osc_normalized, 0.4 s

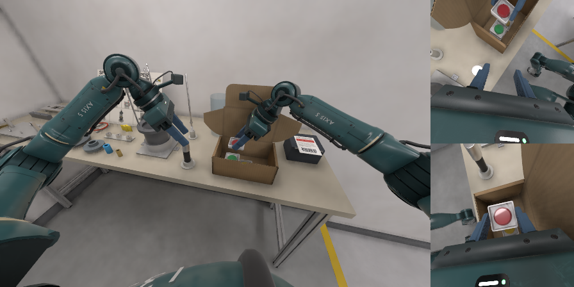R 533 31 125, 3 54 -84, 100 -5 0, 54. L 444 189 184, 19 -46 -87, -93 -38 0, 53. Base. Head 13 37. Camera 114 19 427, 78 17 -60, 22 -98 0

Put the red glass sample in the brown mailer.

[0.008, 0.061, -0.005, -0.004, 0.006, 0.051, 0.10, 0.000, 0.000, 0.000, 0.000, 0.000, 0.000, 0.04, 0.000, 0.000, 0.000, 0.000, 0.000]
